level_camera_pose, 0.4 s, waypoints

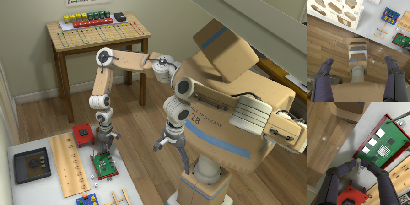R -179 1217 1128, 1 100 0, -51 0 -86, 7, tips 0 -12 145, 0 11 146. L 106 862 757, 0 100 0, -74 0 67, 126, tips 0 75 146, 0 -74 147. Base. Camera 2095, 3 62 78, 100 -5 0
R455804532501600500449500414007t500500500i500500500 L526715439500600500426500567126t500500500i500500500 B500500500

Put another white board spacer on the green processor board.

R455810532500600500449500414000t500511495i500487495
